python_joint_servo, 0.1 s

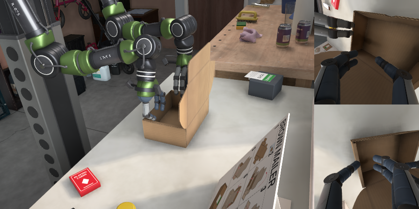R joints -12 8 95 -21 -108 -78, 509 -122 116, 4 32 -95, 7 94 33, 30, tips 0 -24 146, 12 23 147, -12 23 146. L joints -18 17 84 -3 -102 -66, 562 -7 142, 8 -60 -79, -9 79 -61, 40, tips 0 29 145, 12 -28 147, -12 -28 147. Torso joints 735. Base. Camera 883 -858 607, -39 78 -49, 91 40 -8
right.servo_j([-0.217, 0.144, 1.654, -0.371, -1.877, -1.367])
right.gripper.move(0.030)
right.move_thumb(0.000, -0.024, 0.146)
right.move_index(0.012, 0.023, 0.147)
right.move_middle(-0.012, 0.023, 0.146)
left.servo_j([-0.308, 0.304, 1.472, -0.044, -1.787, -1.152])
left.gripper.move(0.040)
left.move_thumb(0.000, 0.029, 0.145)
left.move_index(0.012, -0.028, 0.147)
left.move_middle(-0.012, -0.028, 0.147)
torso.move(0.735)
base.move(0.000, 0.000, 0.000)

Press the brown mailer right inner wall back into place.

right.servo_j([-0.239, 0.130, 1.606, -0.462, -1.847, -1.363])
right.gripper.move(0.022)
right.move_thumb(0.000, -0.020, 0.145)
right.move_index(0.012, 0.020, 0.146)
right.move_middle(-0.012, 0.020, 0.147)
left.servo_j([-0.345, 0.322, 1.388, 0.133, -1.649, -1.079])
left.move_thumb(0.000, 0.029, 0.146)
left.move_index(0.012, -0.029, 0.147)
left.move_middle(-0.012, -0.029, 0.147)
base.move(0.000, 0.000, -0.001)
